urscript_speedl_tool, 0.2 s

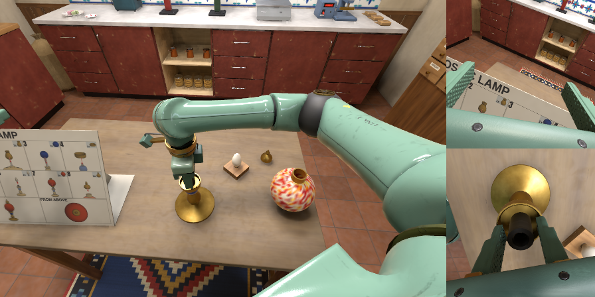R -94 461 316, 0 100 0, -9 0 100, 39. L -524 262 319, -28 25 93, 96 -1 29, 110. Base. Camera 620, 0 73 68, 100 0 0

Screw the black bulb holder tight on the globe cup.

speedl(in_tool([-0.003, 0.002, 0.002, 0.00, 0.00, -0.07]), a=5) # right
rq_move(164) # right
speedl(in_tool([0.000, 0.000, 0.000, 0.00, 0.00, 0.00]), a=5) # left
rq_move(0) # left
set_base([0.000, 0.000, 0.00])
